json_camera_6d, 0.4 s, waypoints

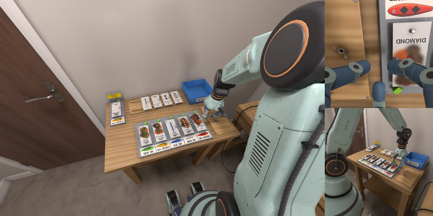R 261 41 688, 1 64 77, -95 -22 20, 26, tips 0 -21 147, 18 11 147, -18 11 146. Base. Head -16 50. Camera 621, 0 -64 -77
{"arm": {"position": [0.261, 0.041, 0.688], "rotation": [-0.298, 0.732, -0.613, -0.955, -0.223, 0.197], "gripper": 0.026, "thumb": [0.000, -0.021, 0.147], "index": [0.018, 0.011, 0.147], "middle": [-0.018, 0.011, 0.146]}, "base": [0.000, 0.000, 0.000], "head": [-0.279, 0.872]}

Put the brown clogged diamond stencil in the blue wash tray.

{"arm": {"position": [0.227, 0.061, 0.708], "rotation": [0.263, 0.739, -0.620, -0.965, 0.200, -0.171], "gripper": 0.026, "thumb": [0.000, -0.021, 0.147], "index": [0.018, 0.011, 0.146], "middle": [-0.019, 0.011, 0.147]}, "base": [0.000, 0.000, 0.000], "head": [-0.281, 0.870]}
